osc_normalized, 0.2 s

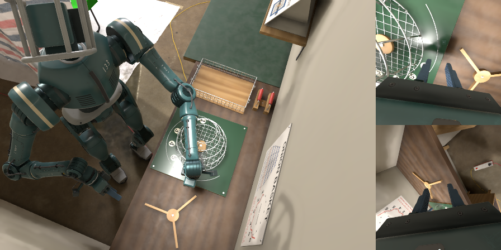R 401 -216 128, 63 16 -76, -77 2 -64, 45. L 571 66 85, -3 7 -100, 47 -88 -8, 36. Base. Camera 743 -187 1297, -27 32 -91, 72 70 3

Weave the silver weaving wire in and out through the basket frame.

[0.000, 0.000, 0.000, 0.000, 0.000, 0.000, 0.19, 0.000, 0.001, -0.035, -0.008, 0.006, 0.026, 0.35, 0.000, 0.000, 0.000]
